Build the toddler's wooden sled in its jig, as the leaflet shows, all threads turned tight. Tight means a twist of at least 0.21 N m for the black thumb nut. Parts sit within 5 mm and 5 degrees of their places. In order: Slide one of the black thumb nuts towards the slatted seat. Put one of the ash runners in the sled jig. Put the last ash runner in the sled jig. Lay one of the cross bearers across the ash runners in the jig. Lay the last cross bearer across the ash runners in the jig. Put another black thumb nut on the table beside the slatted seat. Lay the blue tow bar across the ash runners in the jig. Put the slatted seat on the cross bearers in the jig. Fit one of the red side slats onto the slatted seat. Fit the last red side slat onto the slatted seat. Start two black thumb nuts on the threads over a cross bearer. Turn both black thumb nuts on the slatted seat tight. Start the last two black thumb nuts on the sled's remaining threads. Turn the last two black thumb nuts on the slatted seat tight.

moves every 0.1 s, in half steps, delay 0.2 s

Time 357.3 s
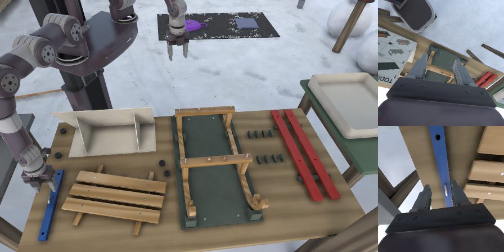C549 R361736367493600494599508512050e368610385 L490667506500600500594500535064e452557532

R501500506508500496500e502510517
R506498505508500493500e501508521
R512496507505500491500e503508525 Le500500500
R515498510502500491500e498498499
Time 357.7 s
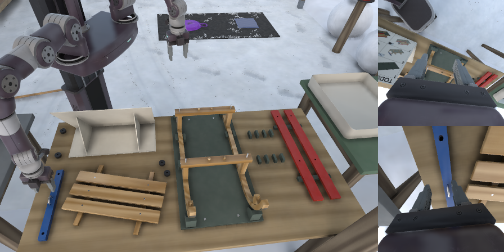C549 R360736367494600499599507512050e368611386 L490667506500600500594500535064e451558533

R515496504501500493500e506506525 Le505494497
R513496503499500494500e500500497
R509502507501500496500e506512531 Le496508502
R503496500e498498499
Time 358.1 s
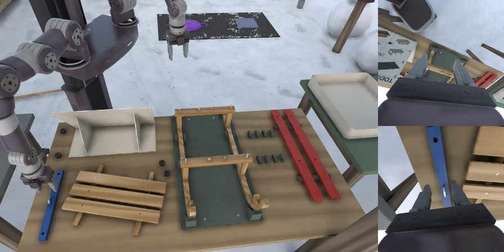C549 R363736368499600500599501512050e368611386 L490667507500600500594500535064e453556532

Re506514531 Le495508503
Re508508532
Re507516533
hold
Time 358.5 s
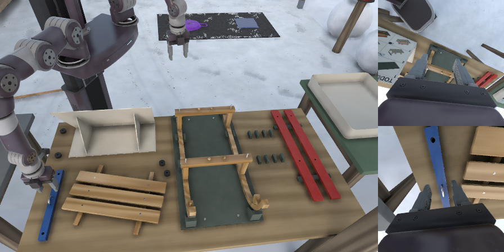C549 R364736368500600500599500512050e368611385 L490667506500600500594500535064e452557532

hold
R500516503
R499536504500498500500
R499548504
R499548502
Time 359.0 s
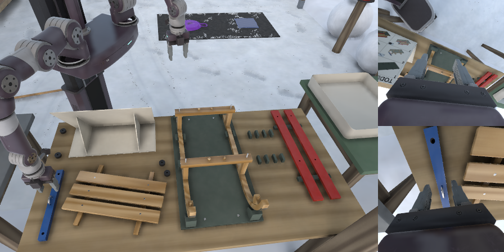C549 R364737368500600500599500512050e368613385 L490667507500600500594500535064e452557532

R499540502
R500532503500500500460
R500518503500500500460
R500504503498500499460
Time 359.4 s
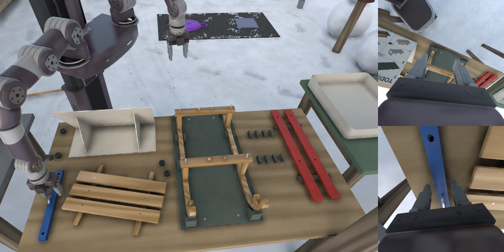C549 R363748368500600501599500513050e368625386 L490667506500600500594500535064e452557532

R500498503498500499490
R500494503500500500490
R502476501500500500490
R503452500
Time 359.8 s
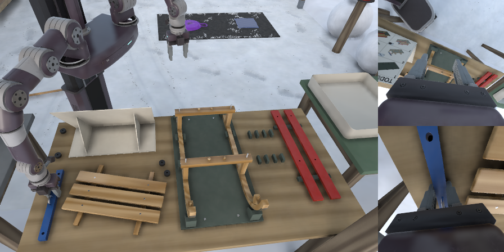C549 R363750368500600501599500513027e368625386 L490667507500600500594500535064e452557532

R510426497
R518408497500496500500
R532406492500478500500
R544412489500458500500
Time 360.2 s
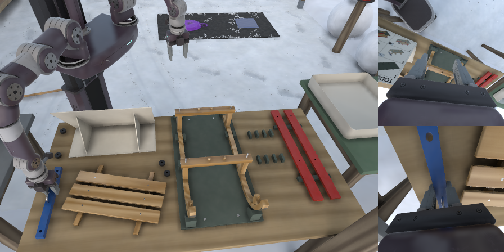C549 R365739368500600500599500513027e369611385 L490667506501600500594500535064e452557532

R551424487500446500500
R555438485500444500500
R559448483500444500500
R561456485500444500500
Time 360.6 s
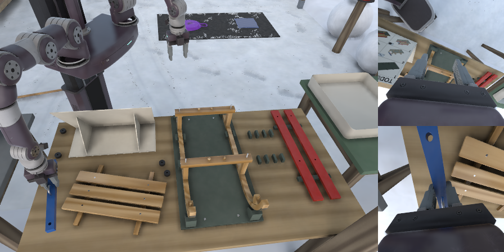C549 R374721365500600500590500543027e378596386 L490667506500600500594500535064e452557532

R562458483498444499500
R561460485500444497500
R561460485500446500500
R564458484500446500500
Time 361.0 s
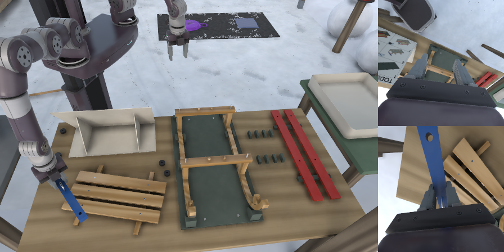C549 R387712362500600500565500576027e388589387 L490667506500600500594500535064e452557532

R566456484500446500500
R566456484500448497500
R557462486500458497500
R544470489500470500500
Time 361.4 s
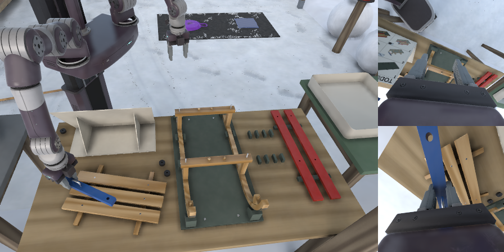C549 R399705358499600500534500594027e396585389 L490667506500600500594500535064e452557532

R524482496500486500500
R507492501498496499500
hold
hold
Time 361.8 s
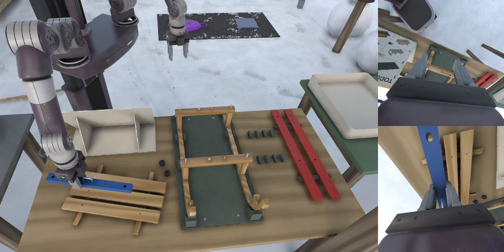C549 R409699356499600500512500599027e402583392 L490667506500600500594500535064e452557532

R498498503
hold
R498498503
hold
R498498503
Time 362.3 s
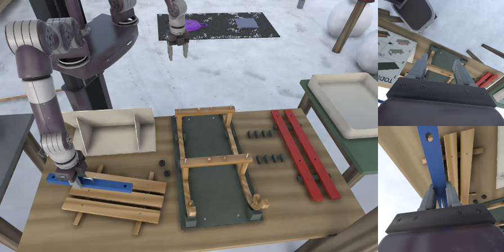C549 R409699356500600500511500599027e402582392 L490667506500600500594500535064e452557532

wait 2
R499496502
B502501500
B507504500
B515509500
B523514500
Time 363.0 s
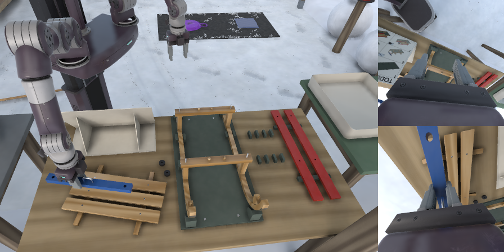C549 R409700356500600500512500599027e403583392 L491667506501600500594499535064e453557532

B531518499
B538522499
B543526500
B549530500
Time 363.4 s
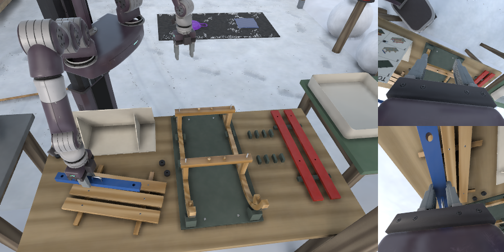C549 R421699358500600500512500599027e417582394 L503667508501600500594499535064e468557534

B553532499
B557533499
B559535499
B561536499
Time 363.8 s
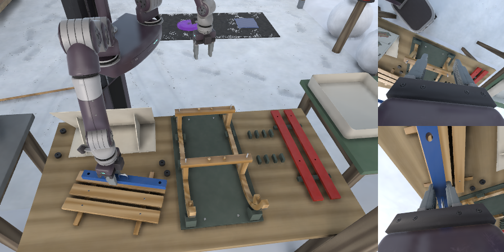C549 R446699361500600500512500599027e442582397 L528667511501600500594499535064e493557537

B561536499
B559535500
B557535500
B556533499
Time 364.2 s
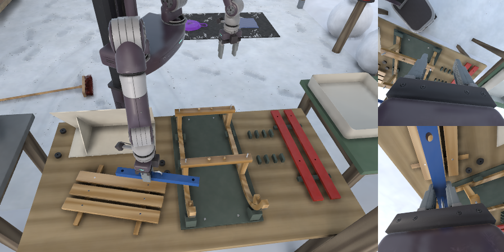C549 R476700364500600500512500599027e472583400 L558667514500600500594500534064e523557541

B552530499
B547527500
B540524500
B534520500
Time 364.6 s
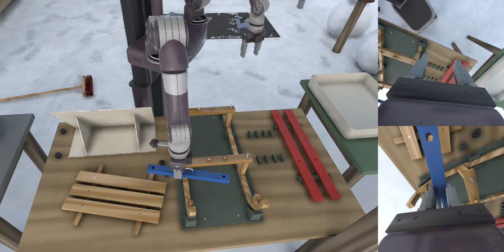C549 R502699367500600500512500599027e498583403 L585667518500600500594500534064e549557544

B526516499
B519512499
B512507500
hold
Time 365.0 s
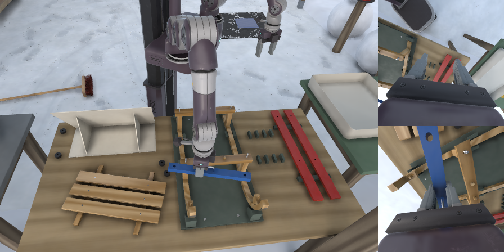C549 R517699369499600500512500599027e509582405 L600667519500600500594500534064e560557545

hold
hold
hold
hold
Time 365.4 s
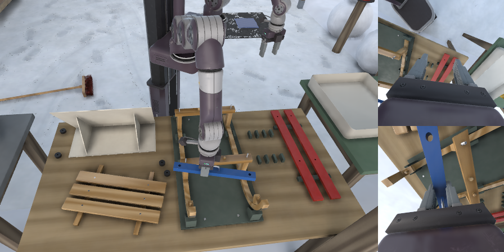C549 R520700369500600500512500599027e513582405 L602667519500600500594500534064e564557546

hold
hold
hold
hold
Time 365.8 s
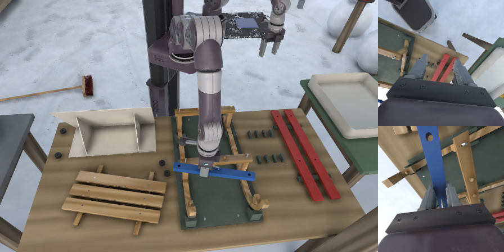C549 R520699370500600500512500599027e513583405 L603667520500600500594500534064e564557545

R498498503 L498500503
R500508503e500512500 L499512504e501512498
R500522503e500526500 L500524503e500526500
R500526503e500530500 L500528503e499532502
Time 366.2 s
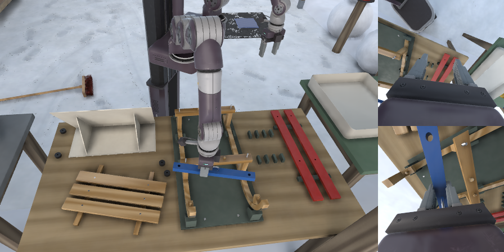C549 R520700370500600500512500599027e513583405 L602667519501600500594500534064e565558545

R499518502e500520500 L499518502e499522502
Re500510500
hold
hold
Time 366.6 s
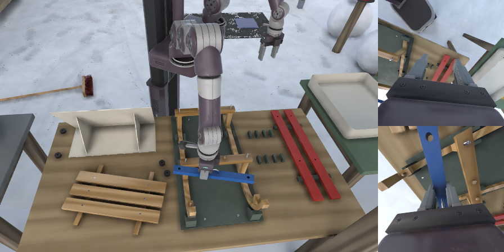C549 R520705369500600500512500599027e513588405 L603672519500600500594500534064e564563546

R500496503
L500500503
R504498495500498500500
R512502479500492500500
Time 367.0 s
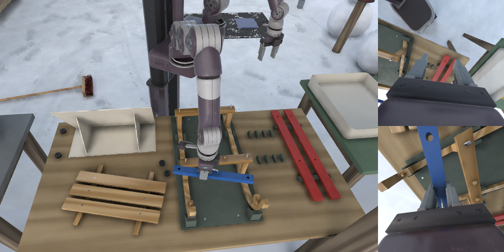C549 R520705370500600500512500599027e513588405 L602672519500600500594500534064e564563546

R524508457500484500500
R536514439498478499500
R541516433498474499500
R536516439498476499500
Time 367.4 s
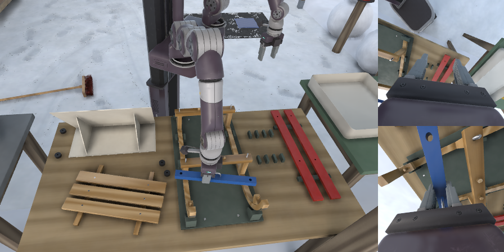C549 R523706364499600500506500600027e514592404 L603672520500600500594500534064e564563546

R526514454498482499500
R516512474
R506508489
hold
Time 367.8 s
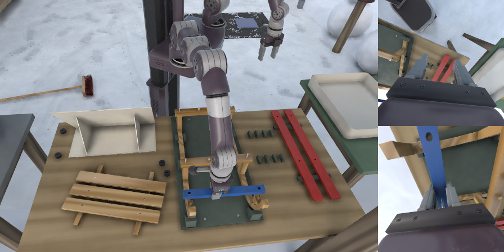C549 R531711351500600501489499599027e518607400 L603672519500600500594500534064e564563546

hold
hold
hold
hold
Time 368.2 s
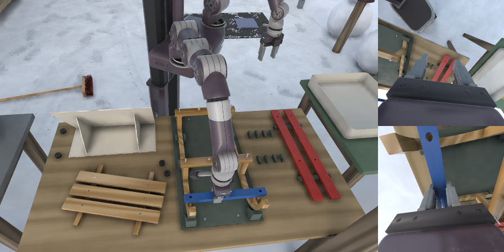C549 R531712350500600500489500599027e518608400 L603672519500600500594500534064e564563546

R500494503
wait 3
R500498500500498500500
R499498494
R501500493
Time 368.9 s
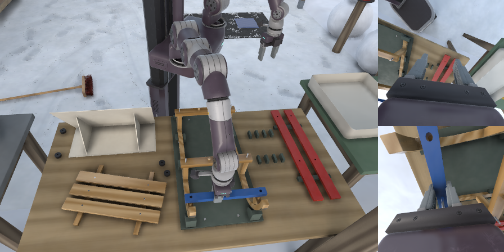C549 R531711350500600500489500599027e518608400 L603672519500600500594500534064e564563546

R501500493
R501502493
R500504497
R499506502
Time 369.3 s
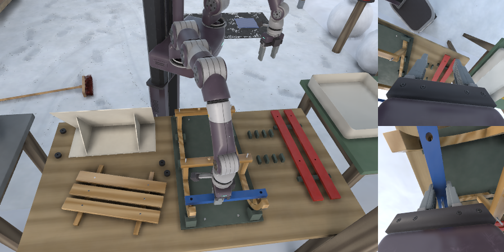C549 R532712348500600500488500599027e518611400 L603672519500600500594500534064e564563546

R499508502
R499508504
R499508504
R500508503
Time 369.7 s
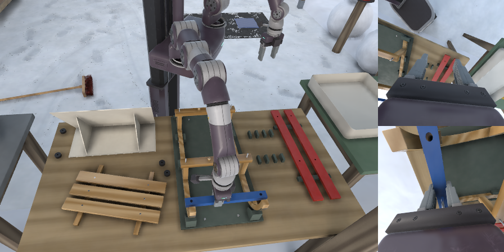C549 R531714347500600500488500599027e518613400 L603672519500600500594500534064e564563546

R499508502
R498506503
R499502504
R500500503
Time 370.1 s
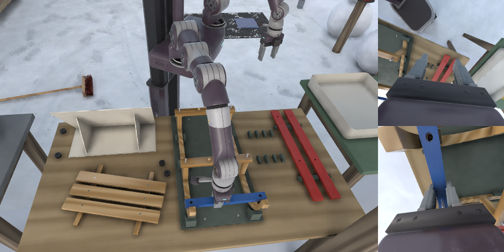C549 R531717347500600500488500599027e518616399 L603672519500600500594500534064e564563546

hold
hold
hold
R498496503500498500519
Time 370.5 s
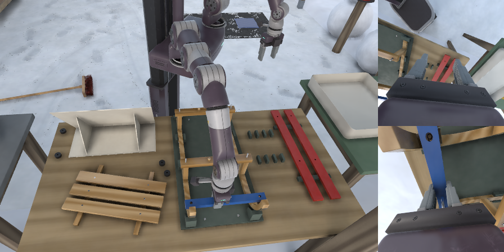C549 R532717347500600500488500599027e518616399 L603672519500600500594500534064e564563546

hold
hold
R500498503
R500484503
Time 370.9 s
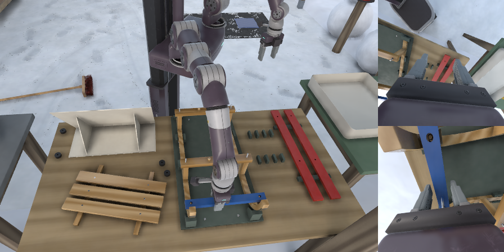C549 R531717347500600500487500599046e518616399 L603672519500600500594500534064e564563546

R500462503
R501436511
R503416525500498500500
R507424549500490500509
